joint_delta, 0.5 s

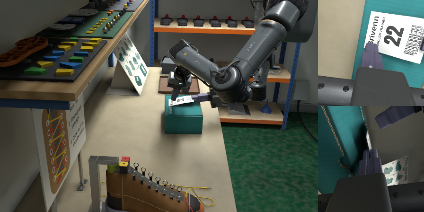R joints -10 10 -75 94 70 2 -84, 333 21 111, 99 10 -14, 14 1 99, 0. L joints 35 35 -54 111 -72 -40 51, 421 67 132, 24 -36 -90, -97 -13 -20, 0. Torso joints 569. Base. Camera 330 1507 739, 10 -91 -41, -99 -12 1

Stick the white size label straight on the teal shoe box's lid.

R499500501494499502505499 L510432446416564466454501
